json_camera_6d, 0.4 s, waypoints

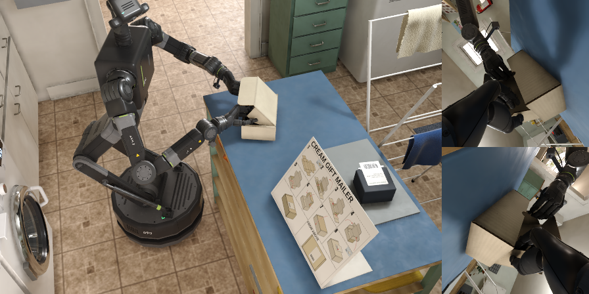R 144 -118 1888, 99 10 -1, 8 -73 68, 0, tips 15 43 122, 21 57 125, 4 55 124, -12 54 121, -28 54 109. L 134 -258 2016, 98 18 -8, 19 -72 66, 20, tips 15 -29 124, 21 -64 126, 4 -64 125, -12 -65 121, -28 -67 109. Base. Camera 1412, -4 -68 -73
{"right": {"position": [0.144, -0.118, 1.888], "rotation": [-0.060, 0.678, 0.733, 0.081, -0.728, 0.680], "gripper": 0.000, "thumb": [0.015, 0.043, 0.122], "index": [0.021, 0.057, 0.125], "middle": [0.004, 0.055, 0.124], "ring": [-0.012, 0.054, 0.121], "little": [-0.028, 0.054, 0.109]}, "left": {"position": [0.134, -0.258, 2.016], "rotation": [-0.066, 0.665, 0.744, 0.188, -0.724, 0.664], "gripper": 0.020, "thumb": [0.015, -0.029, 0.124], "index": [0.021, -0.064, 0.126], "middle": [0.004, -0.064, 0.125], "ring": [-0.012, -0.065, 0.121], "little": [-0.028, -0.067, 0.109]}, "base": [0.000, 0.000, 0.000]}

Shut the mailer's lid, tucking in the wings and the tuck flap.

{"right": {"position": [0.144, -0.118, 1.888], "rotation": [-0.062, 0.678, 0.733, 0.081, -0.728, 0.681], "gripper": 0.000, "thumb": [0.017, 0.052, 0.119], "index": [0.020, 0.049, 0.122], "middle": [0.004, 0.054, 0.123], "ring": [-0.012, 0.052, 0.120], "little": [-0.028, 0.054, 0.109]}, "left": {"position": [0.114, -0.294, 2.050], "rotation": [-0.066, 0.665, 0.744, 0.187, -0.724, 0.664], "gripper": 0.020, "thumb": [0.015, -0.028, 0.124], "index": [0.021, -0.066, 0.126], "middle": [0.004, -0.066, 0.125], "ring": [-0.012, -0.066, 0.121], "little": [-0.028, -0.069, 0.109]}, "base": [0.000, 0.000, 0.000]}
